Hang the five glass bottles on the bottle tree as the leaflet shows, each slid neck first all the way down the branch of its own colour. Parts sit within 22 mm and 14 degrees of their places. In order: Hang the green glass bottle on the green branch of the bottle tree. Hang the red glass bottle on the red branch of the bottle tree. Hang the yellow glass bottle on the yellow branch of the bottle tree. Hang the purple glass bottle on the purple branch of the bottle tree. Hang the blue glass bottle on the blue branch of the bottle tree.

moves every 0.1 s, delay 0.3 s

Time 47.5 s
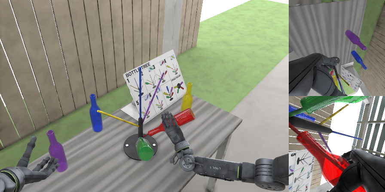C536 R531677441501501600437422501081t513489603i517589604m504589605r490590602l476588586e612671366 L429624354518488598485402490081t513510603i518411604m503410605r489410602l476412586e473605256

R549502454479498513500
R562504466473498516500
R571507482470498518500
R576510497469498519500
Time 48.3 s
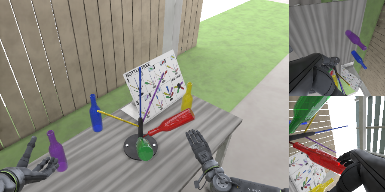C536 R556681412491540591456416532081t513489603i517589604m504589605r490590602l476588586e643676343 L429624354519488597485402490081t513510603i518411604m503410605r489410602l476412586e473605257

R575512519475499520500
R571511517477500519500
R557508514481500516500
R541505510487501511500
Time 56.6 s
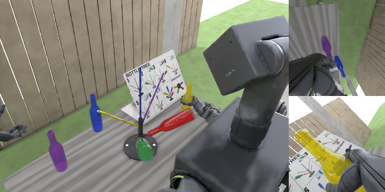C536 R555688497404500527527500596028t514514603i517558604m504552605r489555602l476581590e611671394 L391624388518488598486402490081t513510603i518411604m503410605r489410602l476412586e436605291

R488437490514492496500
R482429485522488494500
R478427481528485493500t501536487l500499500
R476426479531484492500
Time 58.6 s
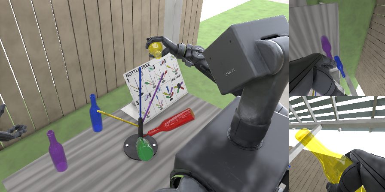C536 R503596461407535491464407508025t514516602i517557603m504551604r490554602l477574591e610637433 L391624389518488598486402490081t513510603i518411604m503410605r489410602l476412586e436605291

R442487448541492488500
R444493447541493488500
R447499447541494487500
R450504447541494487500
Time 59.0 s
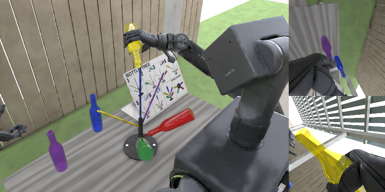C536 R486589447412547498456416470025t514516602i517557603m504551604r490554602l478575591e592626443 L391624389518488598486402490081t513510603i518411604m503410605r489410602l476412586e436605291

R454508449542494488500
R457512451542494488500
R460516453542495489500
R462520455542495489500m500489495r501493498l499500500
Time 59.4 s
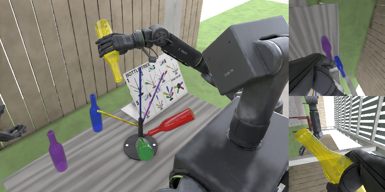C536 R464589429420558519449453428025t514516602i517557603m504551604r490554602l477577591e572613445 L391624388518488598486402490081t513510603i518411604m503410605r489410602l476412586e436605291

R466524458542494490500
R469529461542493491500 L502499500
R473533465541493492500
R477536470540492493500
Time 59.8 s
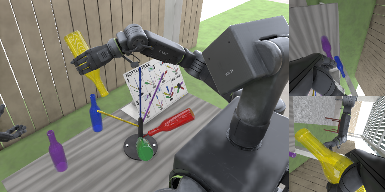C536 R449594414427554541451500413025t514516602i517557603m504551604r490554602l477577591e553602439 L391624388518488598486402490081t513510603i518411604m503410605r489410602l476412586e436605291

R482533477535493494500
R488525483527494496500t500535489i500484496l500499500
R494516490517496497500
R498507495
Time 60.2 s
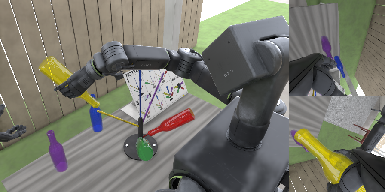C536 R439603404428540557459541419025t513516602i517557603m504551604r490555602l477578590e539596431 L391624388518488598485402490081t513510603i518411604m503410605r489410602l476412586e436605291

Rm499489495l500498501
R501500499501500500500
R502499499
Rm501490496l500499500e498497498
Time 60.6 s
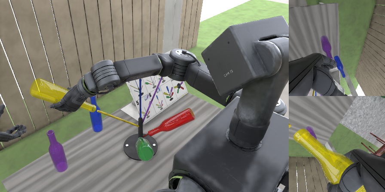C536 R435612398426526562467567433026t513516602i518557603m504551604r490555602l477577590e534595426 L391624388518488598485402490081t513510603i518411604m503410605r489410602l476412586e436605291

hold
hold
hold
hold
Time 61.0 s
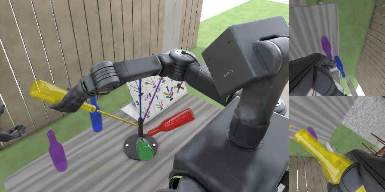C536 R434612398426525562467568434026t513516602i518557603m503551604r490555602l477577591e534595426 L391624388518488598485402490081t513510603i518411604m503410605r489410602l476412586e436605291

hold
hold
R503499500
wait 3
R504505504499500501500t502536489m500489495l499498501
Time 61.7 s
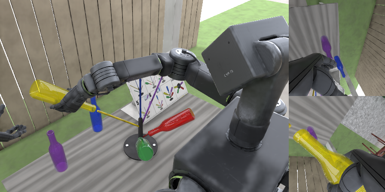C536 R435612398426525562467568434026t512516602i518557603m504551605r490555602l477577590e534594426 L391624388518488598485402490081t513510603i518411604m503410605r489410602l476412586e436605291

R506510508
R508513510499501501500
R510512509
R512512508m501490495l500499500
R513513509
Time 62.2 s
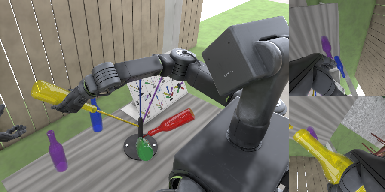C536 R435613399426525562467567433026t513516603i518557603m503551604r490555602l477577591e535595427 L391624388518488598485402490081t513510603i518411604m503410605r489410602l476412586e436605291

R517517511
R520522514
R525529518e523516516
R529534521e530518519
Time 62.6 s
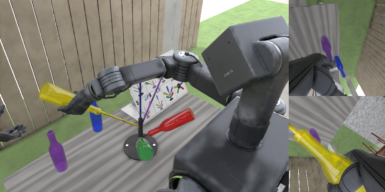C536 R439618402426525563466567434026t513516603i518557603m504551604r490555602l477576591e538599430 L391624388518488598485402490081t513510603i518411604m503410605r489410602l476412586e436605291

R531537522500500499500e532520518
R531539522e532520516
R530539521501500498500
R530540521501500498500
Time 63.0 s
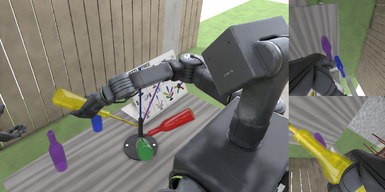C536 R446627408426525563466567434026t513516603i518557603m504551604r490555602l477576590e546604436 L391624388518488598485402490081t513510603i518411604m503410605r489410602l476412586e436605291

R530540521501500498500t503536488i499485497m500489495
R530539521501500498500
R526533518501500498500
R520526514501500498500e520509504
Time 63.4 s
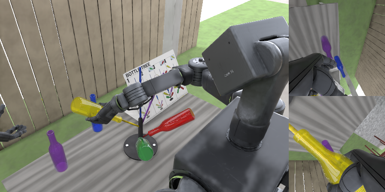C536 R456641415426525563467568434026t513516603i518557603m504551604r490555602l477576590e558611441 L391624388518488598485402490081t513510603i518411604m503410605r489410602l476412586e436606291

R514518510t502535489i500483496e513505502
R510512506e508502501
hold
R503502501
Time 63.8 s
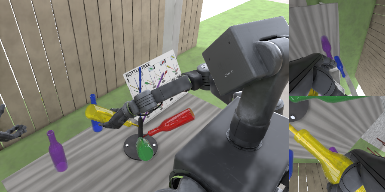C536 R465653422427526563469569435026t513516602i518558604m503551604r490555602l477576590e568617443 L391624389518488598486402490081t513510603i518411604m503410605r489410602l476412586e436606291

hold
hold
hold
Rt502528493i499488497m501492497r500494498
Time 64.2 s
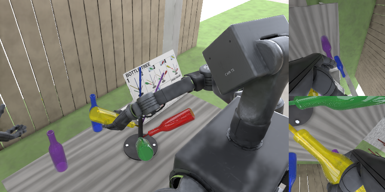C536 R467657423427526563469570435026t513516603i518558604m503551604r490555602l477576590e570618443 L391624388518488598486402490081t513510603i518411604m503410605r489410602l476412586e436605291

Rt500510499i500496499m500497499r500498500
R501500499t500499500i500501500m500501500r500501500l500501500
Rt500499500r500501500
Rt500499500i500502501m500501500r500502500
R501499499i500502501m500502500r500502500l500503499
Rt500497501i500506501m500508500r500507500l500504499
Rt500490501i500514500m500517500r500518500l500507497
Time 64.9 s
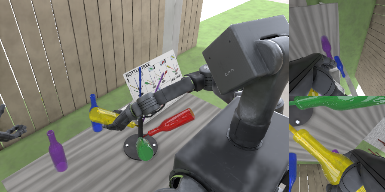C536 R467657423427527563470570435031t513512603i518560604m503553605r490557602l477578590e570618443 L391624388518488598486402490081t513510603i518411604m503410605r489410602l476412586e436605291

Rt500482501i499521500m500522501r500520500l500509495
Rt500478498i499522499m500524500r500519500
Rt500486499i499516499m500522500r500518499l499506496
Rt500494499i500507499r500512500l499503498
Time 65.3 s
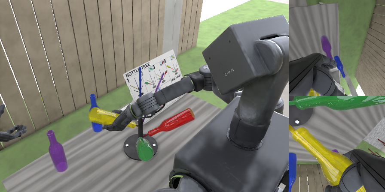C536 R467657423427526563469570435038t513510603i518564605m503557605r490561602l477582589e570618443 L391624388518488598486402490081t513510603i518411604m503410605r489410602l476412586e436605291

Rl499502499
Rl499501500
hold
hold
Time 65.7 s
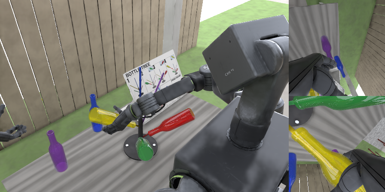C536 R467657423427527563469570435081t513488603i518589604m503588606r490588602l477587586e570618443 L391624388518488598486402490081t513510603i518411604m503410605r489410602l476412586e436605291

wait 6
R501500499
hold
hold
R501500499
hold
hold
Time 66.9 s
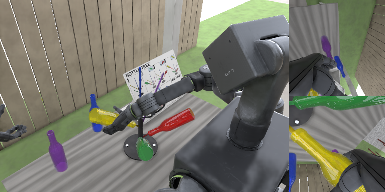C536 R467657423427527563469570435081t513489603i518589604m503590605r490590602l476588586e570618443 L391624388518488598486402490081t513510603i518411604m503410605r489410602l476412586e436605291

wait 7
R507497494 L503502501498500504500
R515494488 L505507502497500510500
R529490477501500500500 L509515503494500520500
R539486469e514499503 L513523505492501530500
R532474461497499500500e504491503 L516529506491501536500
R516462458493497500500e489483501 L516533507492502540500
